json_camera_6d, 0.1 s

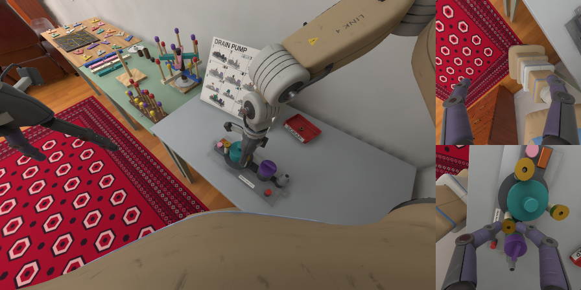R 99 42 505, 2 53 85, 50 -74 46, 19, tips 0 -17 145, 0 18 145. L -302 13 307, 2 54 84, 99 -13 6, 126, tips 0 75 146, 0 -74 147. Base. Camera 567, -2 -53 -84
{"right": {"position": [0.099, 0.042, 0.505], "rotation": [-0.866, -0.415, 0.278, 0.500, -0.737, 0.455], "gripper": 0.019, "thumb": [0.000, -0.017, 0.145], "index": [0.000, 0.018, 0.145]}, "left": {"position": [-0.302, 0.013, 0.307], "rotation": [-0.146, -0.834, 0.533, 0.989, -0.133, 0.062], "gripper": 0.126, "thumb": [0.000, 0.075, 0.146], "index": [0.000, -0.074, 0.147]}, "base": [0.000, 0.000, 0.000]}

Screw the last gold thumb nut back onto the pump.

{"right": {"position": [0.099, 0.041, 0.505], "rotation": [-0.515, -0.722, 0.462, 0.857, -0.443, 0.263], "gripper": 0.004, "thumb": [0.000, -0.004, 0.140], "index": [0.000, -0.004, 0.136]}, "left": {"position": [-0.302, 0.014, 0.307], "rotation": [-0.146, -0.834, 0.532, 0.989, -0.133, 0.062], "gripper": 0.126, "thumb": [0.000, 0.075, 0.146], "index": [0.000, -0.074, 0.147]}, "base": [0.000, 0.000, 0.000]}
